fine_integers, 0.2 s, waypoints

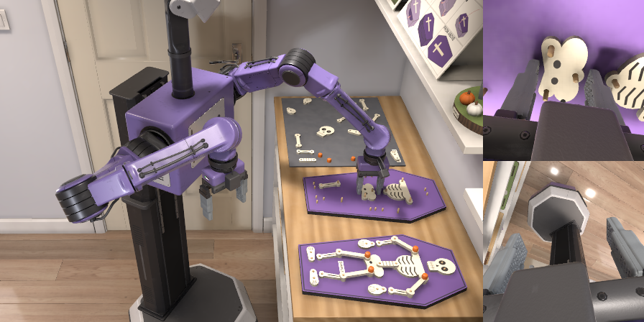R 343 -267 286, 0 0 -100, -38 -93 0, 94. L 573 275 32, 0 0 -100, 89 45 0, 54. Base. Camera 866 -1117 1146, -39 71 -59, 88 48 -1
34339,-26745,28591,30822,-6063,25,9400,57271,27533,3184,16413,26782,21,5437,0,0,0

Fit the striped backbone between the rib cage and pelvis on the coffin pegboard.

34292,-26800,28594,30809,-6061,25,9400,56851,27637,5971,16399,26778,24,3137,-1,-1,-2
